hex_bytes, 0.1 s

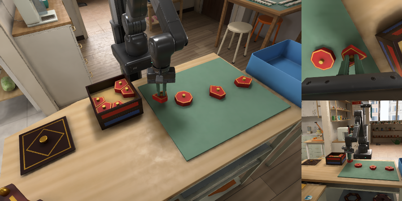R 16 532 557, 0 100 0, -100 0 1, 12. Base. Camera 616, -4 72 69, 100 6 0

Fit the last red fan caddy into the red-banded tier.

7E585972880180081CFEE800800800
